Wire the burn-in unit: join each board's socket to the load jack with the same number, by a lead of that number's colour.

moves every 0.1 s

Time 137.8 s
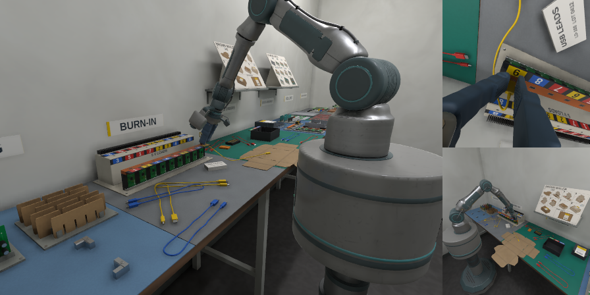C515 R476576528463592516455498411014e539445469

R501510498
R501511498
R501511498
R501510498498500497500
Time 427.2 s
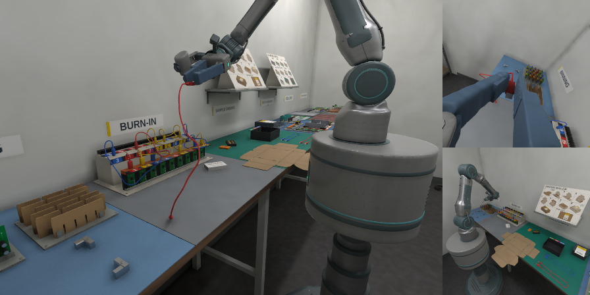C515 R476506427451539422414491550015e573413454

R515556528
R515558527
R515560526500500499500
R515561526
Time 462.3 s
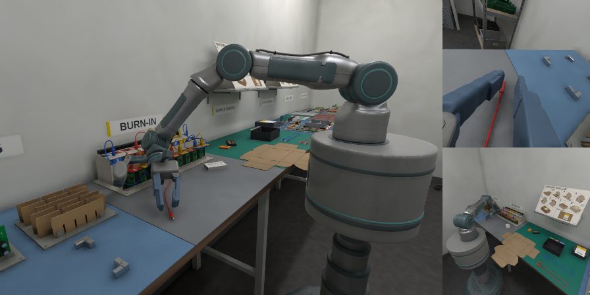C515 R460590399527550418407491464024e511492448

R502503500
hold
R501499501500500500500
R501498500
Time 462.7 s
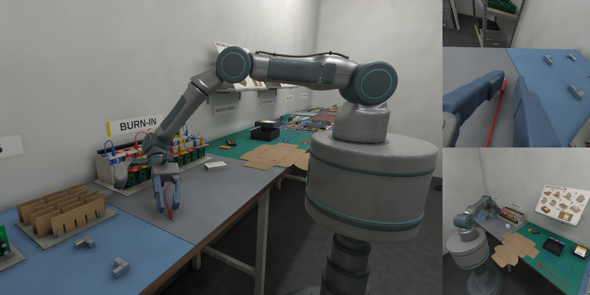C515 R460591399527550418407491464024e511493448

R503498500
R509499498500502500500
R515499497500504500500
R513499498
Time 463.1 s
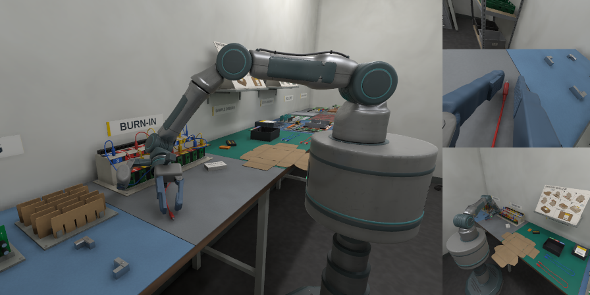C515 R463591398525550417406492467024e512489448

hold
hold
hold
hold
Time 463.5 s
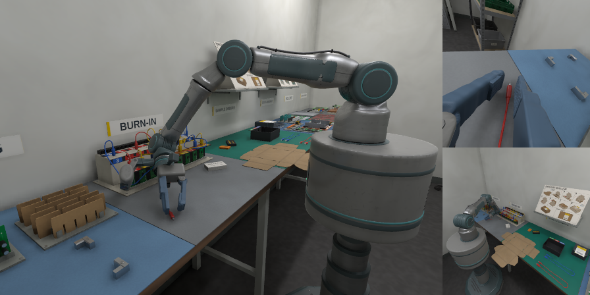C515 R464591398524550417406492468024e512488448

R501500500
R501503500500500501500
R501505500
R501504500
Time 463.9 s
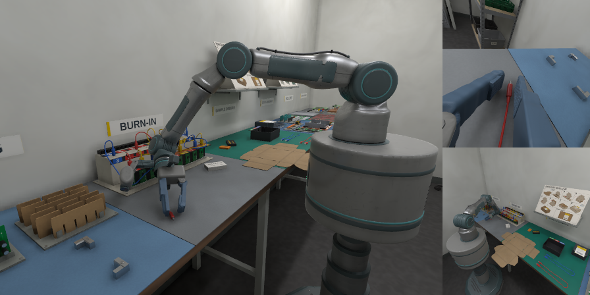C515 R464593398524550417406491468024e512490448

R501504500
R501504500
R502505500
R502504500
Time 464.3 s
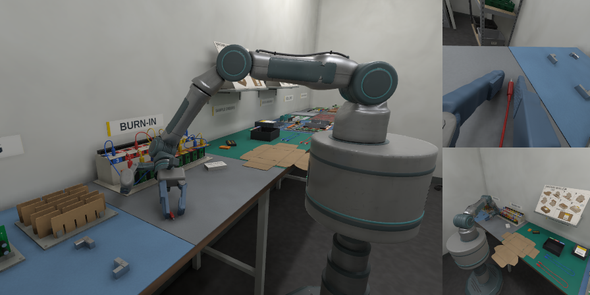C515 R463595398524550417406491468024e511492448

R501498500
hold
hold
hold
hold
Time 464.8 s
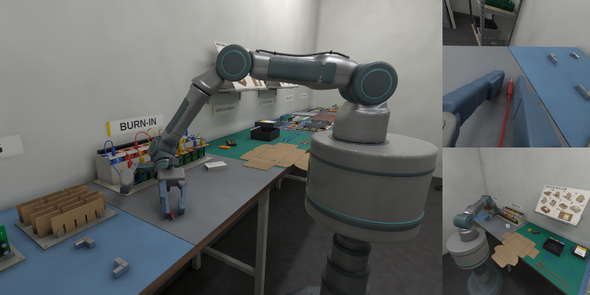C515 R463595398524550417406491468024e511492448

hold
R503499501
R504499501500500500476
hold
hold
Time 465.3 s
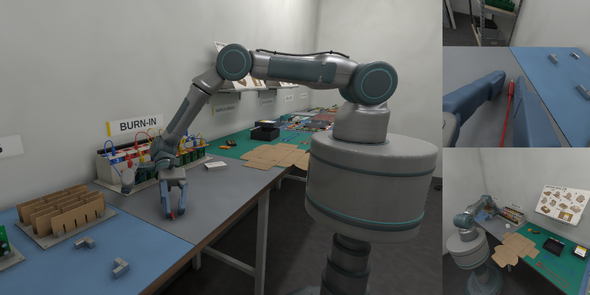C515 R464595398524550417406491468014e511491448

hold
hold
hold
hold
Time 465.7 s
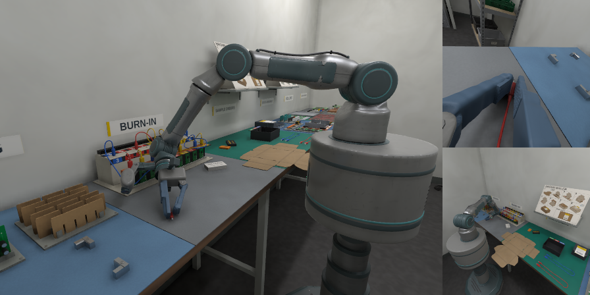C515 R464595398524550417406491468008e511491448

hold
R502497501
R504495502500498500500
R509492505500494502500
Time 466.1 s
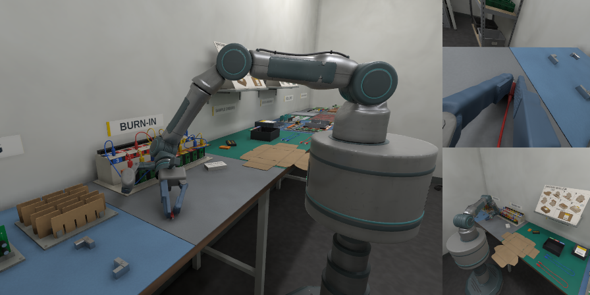C515 R465594398525550417406491467008e511491448

R516491510501488503500
R527491517501479503500
R537492524501471503500
R545495529501464502500
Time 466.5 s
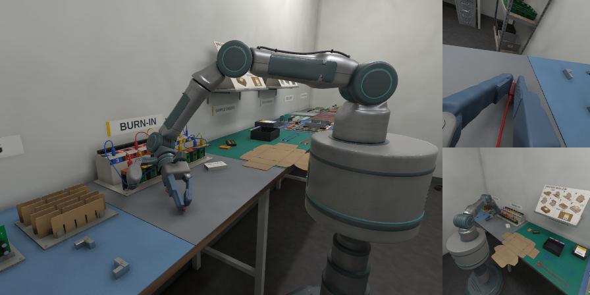C515 R474592405544553427419487442008e512489448

R549498532501460500500
R546501529502463497500
R539503524502470495500
R529505516501479495500
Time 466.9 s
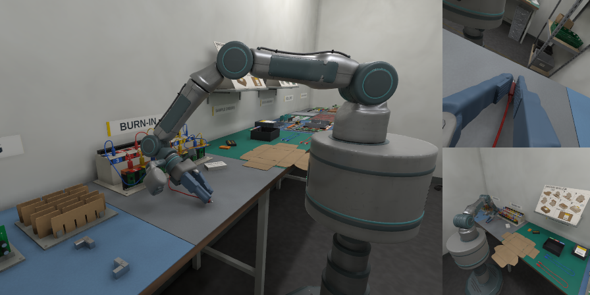C515 R492592417574552458457490410008e511490443

R520505509500487496500
R512504503
R507503501
hold
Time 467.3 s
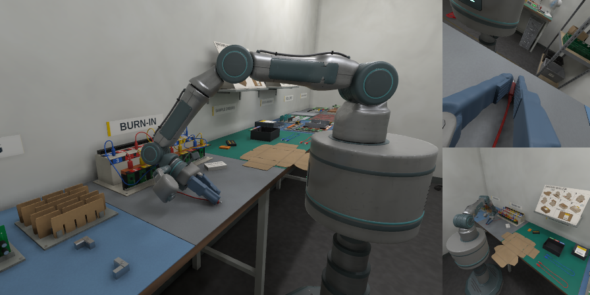C515 R498594419580550467467491406008e511493441

R502500500
hold
hold
R502498500500500500512
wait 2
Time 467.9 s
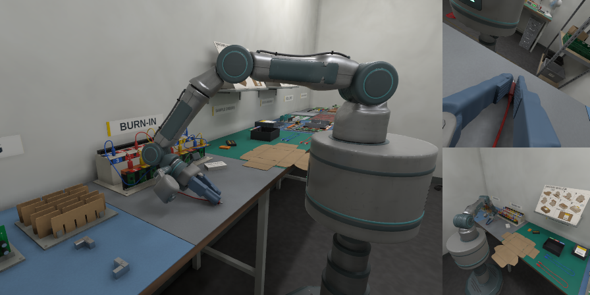C515 R498595419580549467467491406008e511493441

hold
R501499501
hold
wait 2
R501497500
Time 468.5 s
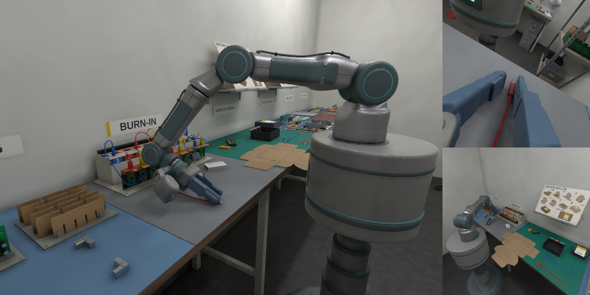C515 R498595419580549467467491406020e511493441

R500495500
R500493500499500498500
R499492500499500496500
R498492501498500494500
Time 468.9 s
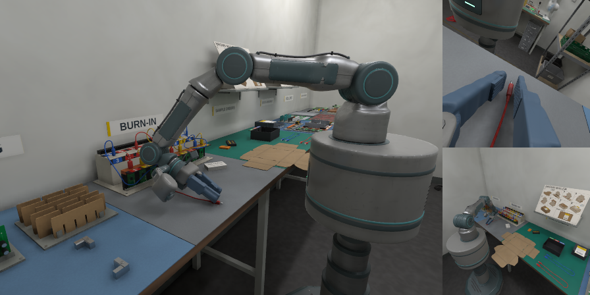C515 R497592419582546467467492406020e511494441

R498492502498500494500
R499495502498501495500
R500497500498501496500
R501498500499500498500
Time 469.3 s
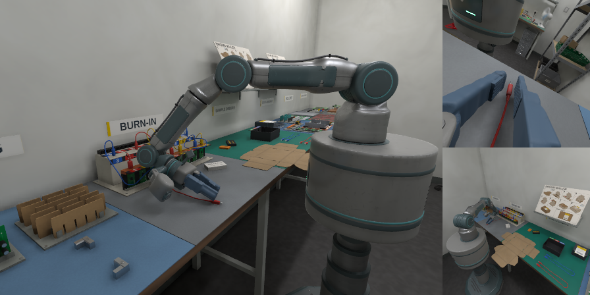C515 R496591419585539465465491407020e510499442

hold
hold
R502500500
R502502499
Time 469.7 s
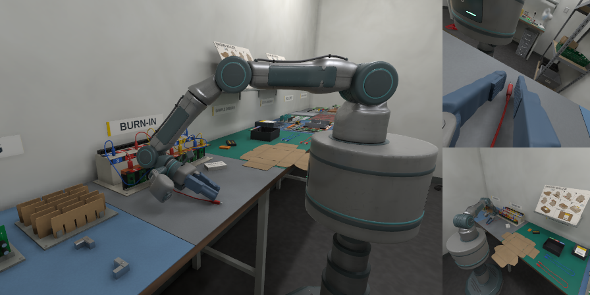C515 R496591419585539465466491406020e510500442

R502504498
R501504499
R501505500
R502505501
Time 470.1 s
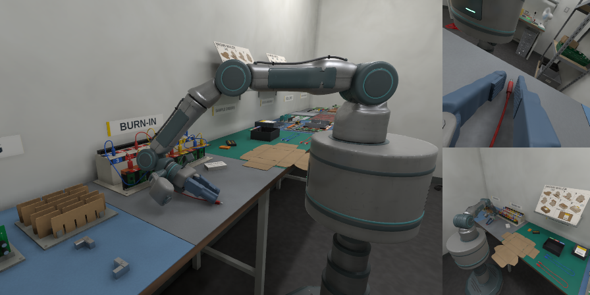C515 R496594419585539465466491406020e510502442

R502505500
R501504500
R501504500
R501498500
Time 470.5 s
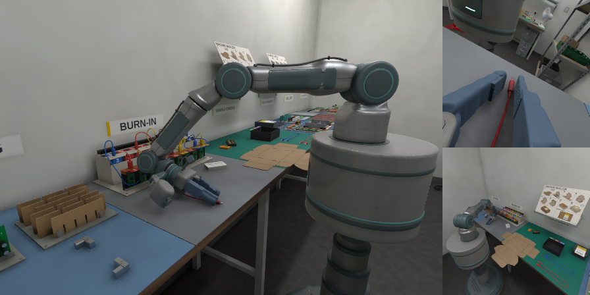C515 R496595419585539465466492406020e510504442

hold
hold
hold
hold
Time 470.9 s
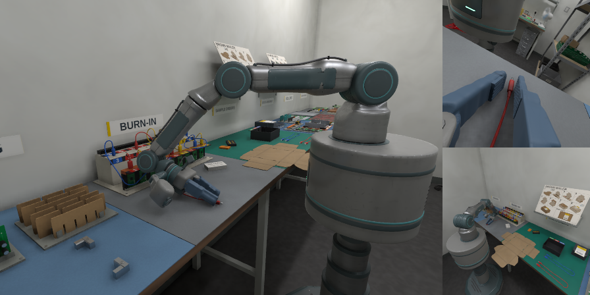C515 R496595419585539465466491406020e510504442

hold
R503499500
R505499500499499500500
R505499501
hold
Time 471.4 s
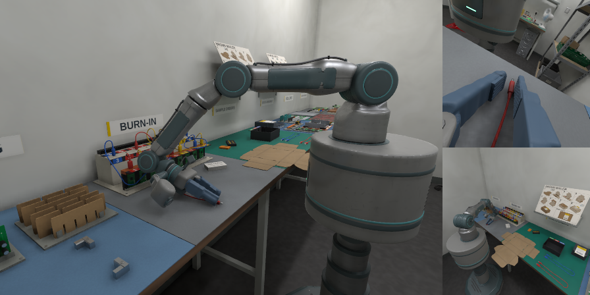C515 R497595419585539466467491406020e510503442

R503499501
R502499501500500500480
hold
hold
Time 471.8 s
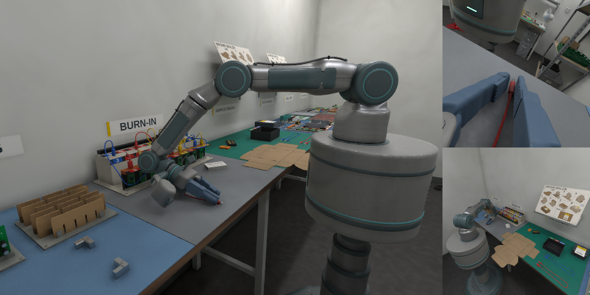C515 R497595419586539466467491406009e510503442

hold
hold
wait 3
R502495500
R502490501
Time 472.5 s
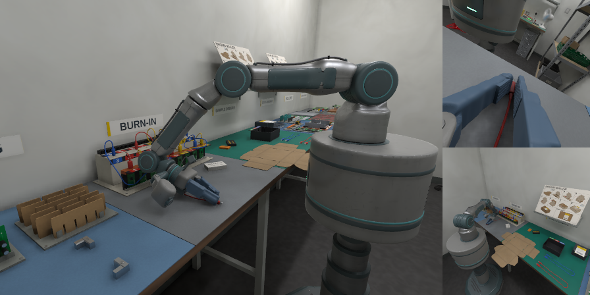C515 R497594419586539466467491406009e510503442

R501482503502500501500
R501474508505501502500
R501464516511502506500
R501457525516502510500
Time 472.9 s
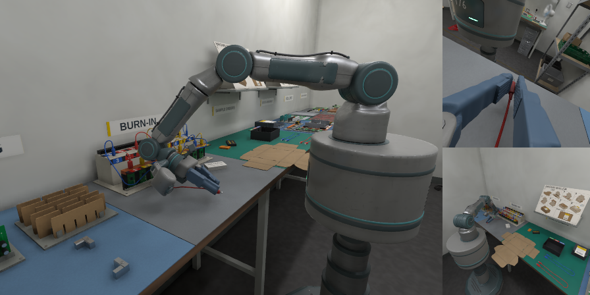C515 R497585423583545468465497406009e511489443

R499452535521503515500
R496453543524505518500
R489458550524507521500
R482465555523508523500
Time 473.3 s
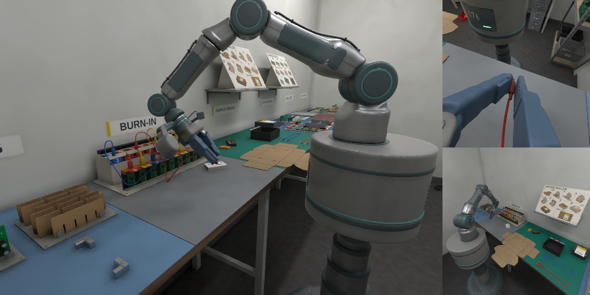C515 R495566439567572480456517412009e523457448

R474472559521509523500
R468478562520510522500
R464482564519510522500
R462484564518510522500
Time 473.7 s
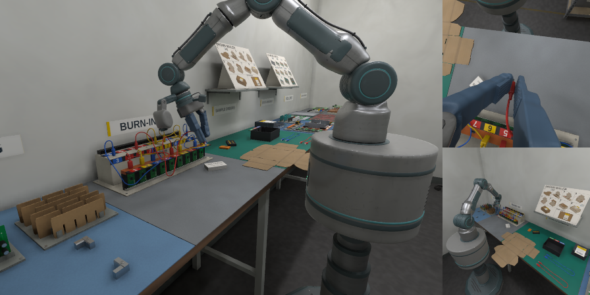C515 R482557465538592496437523425009e534442454

R461484563517509522500
R459484561516509522500
R454485555515507521500
R449486546514505521500
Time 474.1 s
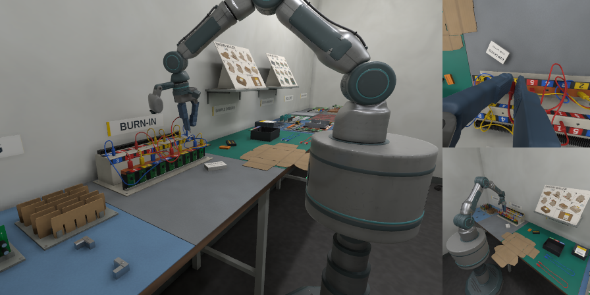C515 R464551489510599514422516439009e538439460

R444489529512502519500
R443492511509499517500
R444496489506496514500
R447498471504494511500
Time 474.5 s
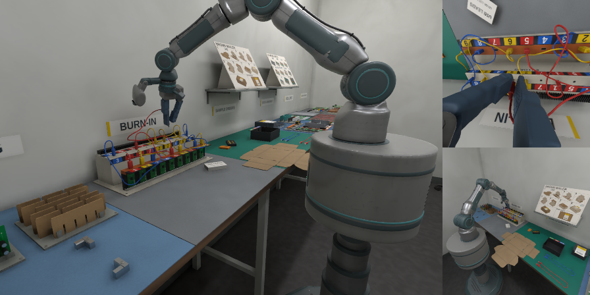C515 R441548495487596526420505441009e533444459

R451501455503492508500
R453503448502491507500
R457506451501492506500
R461509459500493505500
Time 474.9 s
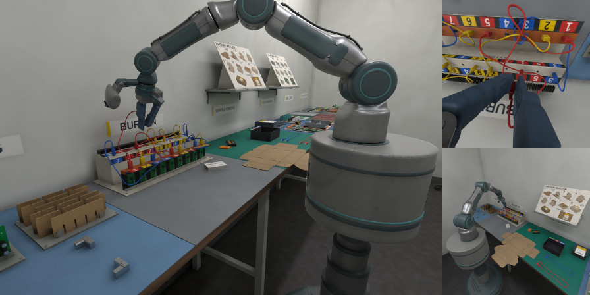C515 R421549476475593527426500432009e525453450

R468515472500495504500
R474520484500496503500
R482523496
R488522503499499502500
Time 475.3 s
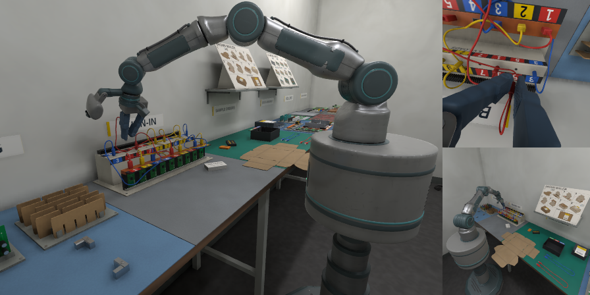C515 R409557468471592526430498428009e518466446

R493517505
R497511503500500501500
R500506501
R501503501
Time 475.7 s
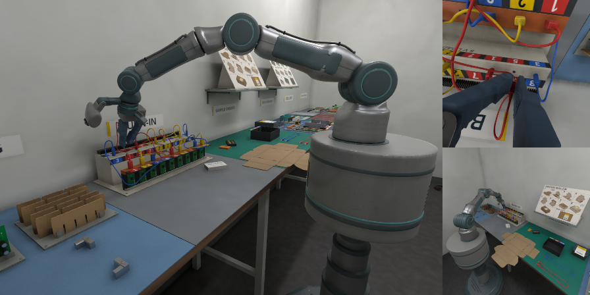C515 R407563469470592525430497428009e516471447

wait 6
R502498500
hold
hold
hold
hold
hold
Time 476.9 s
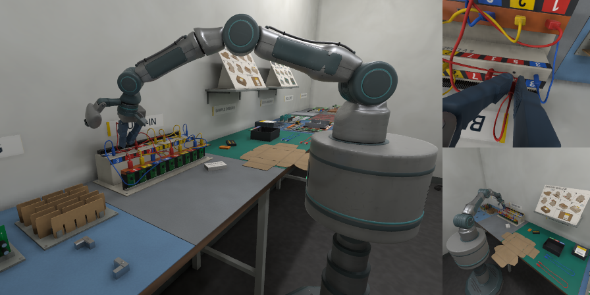C515 R407564469470592525430497428009e516472447

R503499499
R505500498
R506501497
R506501498
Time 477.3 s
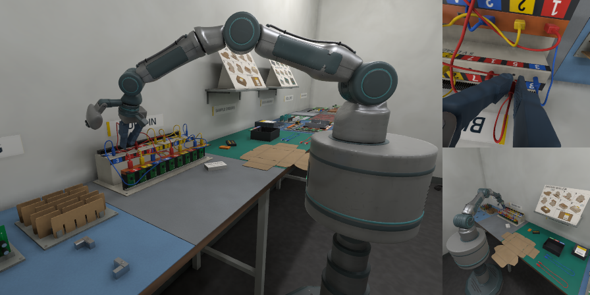C515 R408565468470592525430497428009e517470447

R504502499
R503503499
R502504499
R501503500
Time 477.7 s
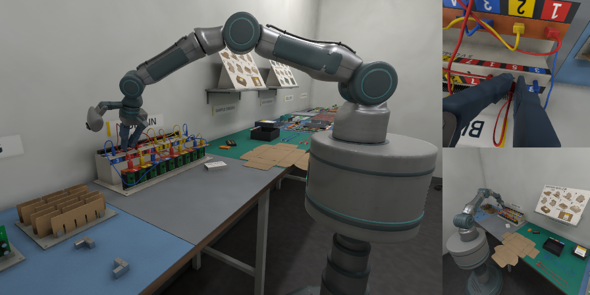C515 R408566468470592525430497428009e517471447

R500503502
R500503503
R500503502
R501502500
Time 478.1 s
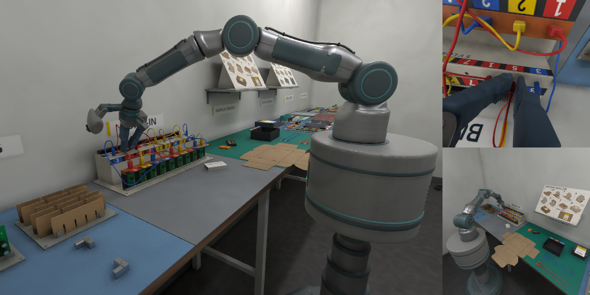C515 R408568469470592525430497428008e516473447

R502504500
R503505500
R502506500
R502507500
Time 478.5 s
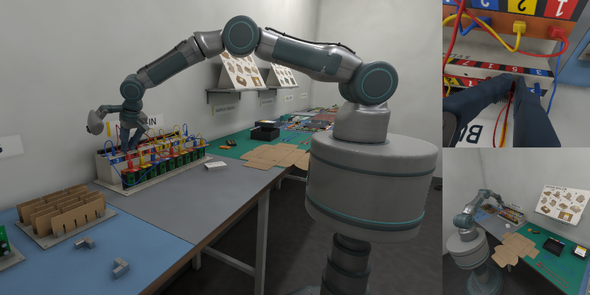C515 R408569469469592526430497428008e516473447

R502508500
R502509500
R502510500
R502511500
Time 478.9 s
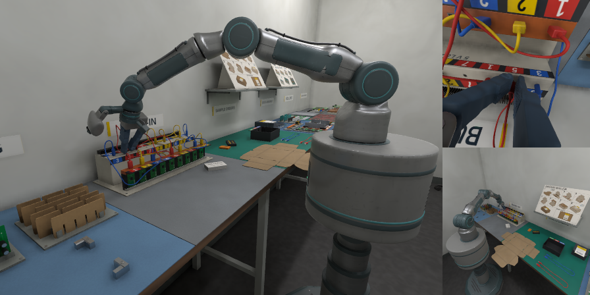C515 R408570469469592526430497428008e515474447

R503512500498501498500
R503513499495501495500
R504513498494500493500
R504513498494500493500
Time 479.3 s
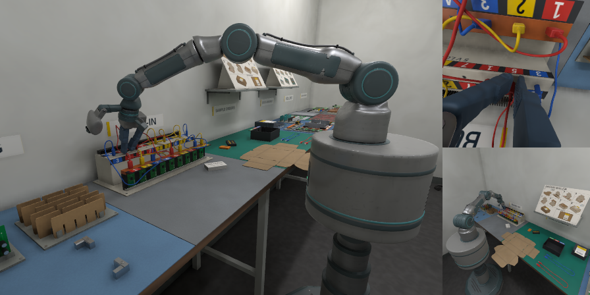C515 R408570468474594521430497429008e514478448

R505513498495500495500
hold
hold
R503506499
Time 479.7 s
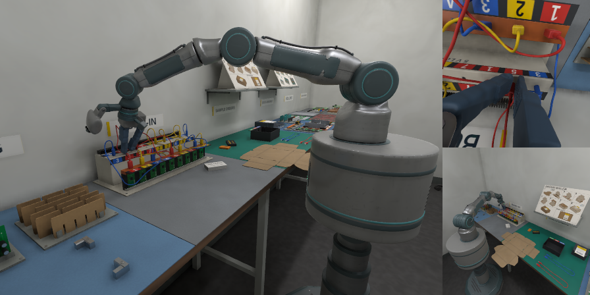C515 R408570468476595518430496429008e514480449

R503501499499500498512
R503500499
hold
hold
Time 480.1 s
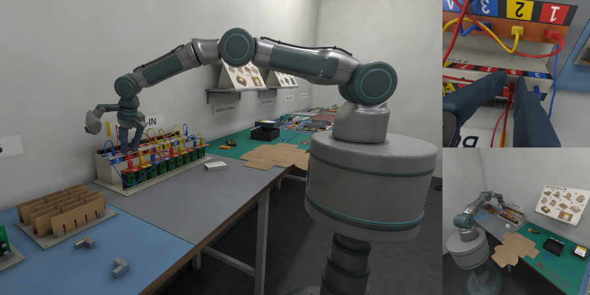C515 R408570468478596518430497429020e514480449

hold
R503497500
R502496501
R502496501
hold
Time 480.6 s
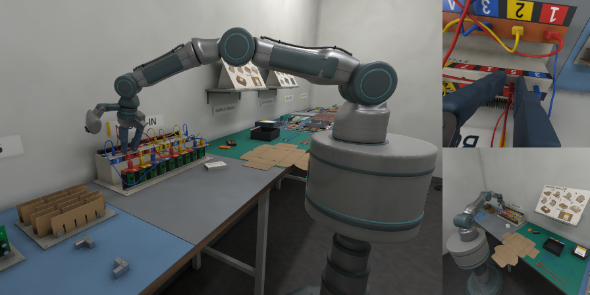C515 R408570468478596517430497429020e514480449

hold
R503496500
R503494499
R505490496
R508485494500499500500
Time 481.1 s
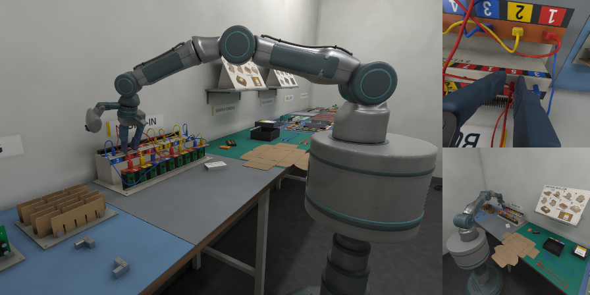C515 R409568467478596517430497429020e514478449

R516478493502497499500
R525475493504495496500
R537472494507490493500
R548473498511485491500
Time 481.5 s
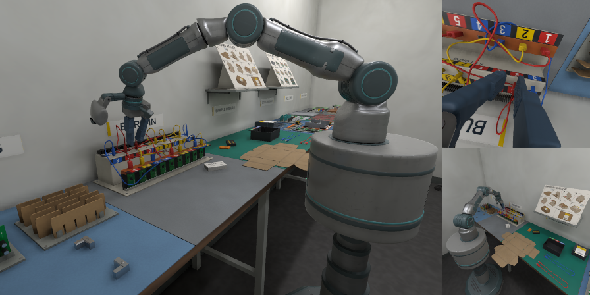C515 R418559465481596521436505423020e520463446

R559474501514480488500
R565475503515476486500
R567477505515474485500
R566478508515474485500
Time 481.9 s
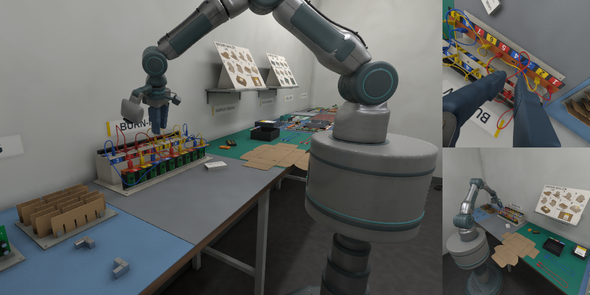C515 R444549466488592536467531411020e534440442

R562482515515475485500
R556487525514476485506
R547495538513478485500
R540500549513480484510
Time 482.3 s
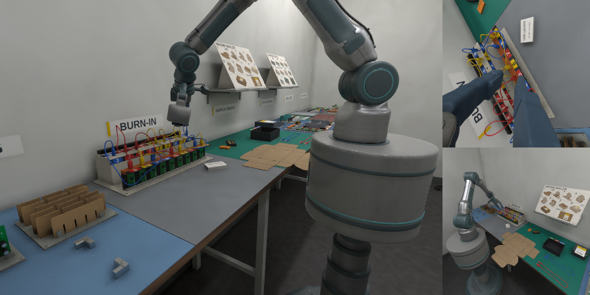C515 R467544476490585551508552415026e547428442

R534505558512482484500
R531508563511484485504
R529509566510485485500
R529509566509485485505
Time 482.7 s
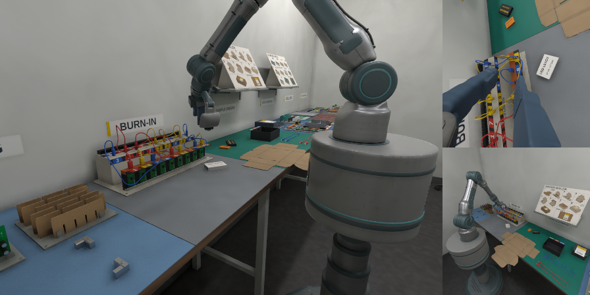C515 R480547501493578562540559430035e549427451

R529509566508485485500
R529509565508485484505
R528509565507486485500
R529510565506487485505
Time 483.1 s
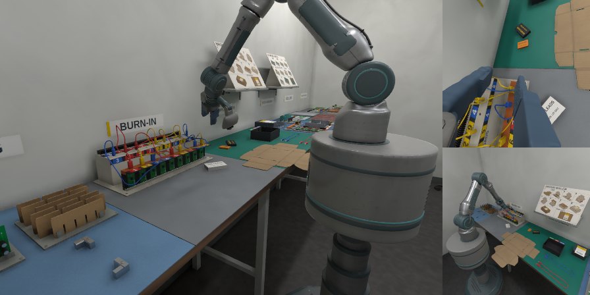C515 R491551529496573569567553448045e549430464

R529510566506487485500
R528509566506486485505
R528509565506486486500
R528509565505487486504
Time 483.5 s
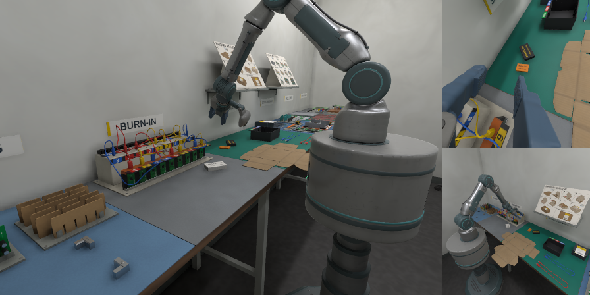C515 R502556556497568573586540467055e552434479

R528510565505487486500
R528509566506487486505
R528510564506487486500
R526511562506487486503
